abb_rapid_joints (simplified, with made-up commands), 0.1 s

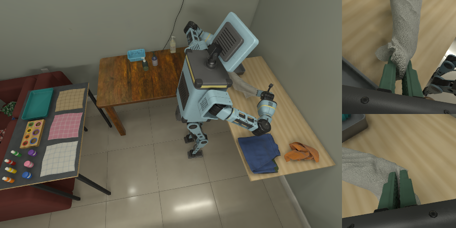R joints 77 31 -81 92 -104 35 -8, 542 3 982, 34 71 -61, 91 -42 2, 5. L joints 34 100 -52 123 -48 29 -70, 338 349 987, 35 -63 -69, -87 -49 0, 11. Torso joints 505. Base. Camera -348 -890 2207, 5 55 -83, 99 -15 -4
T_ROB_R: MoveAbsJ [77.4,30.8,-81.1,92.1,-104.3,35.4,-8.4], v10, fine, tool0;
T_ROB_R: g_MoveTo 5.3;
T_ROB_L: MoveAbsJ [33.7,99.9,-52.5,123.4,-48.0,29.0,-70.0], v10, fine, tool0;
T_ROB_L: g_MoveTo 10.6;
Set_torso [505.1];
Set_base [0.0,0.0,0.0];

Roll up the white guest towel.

T_ROB_R: MoveAbsJ [75.4,32.3,-81.5,93.2,-104.1,34.0,-10.4], v150, fine, tool0;
T_ROB_R: g_MoveTo 4.5;
T_ROB_L: MoveAbsJ [32.4,99.4,-54.4,124.6,-49.0,26.3,-71.4], v150, fine, tool0;
T_ROB_L: g_MoveTo 5.9;
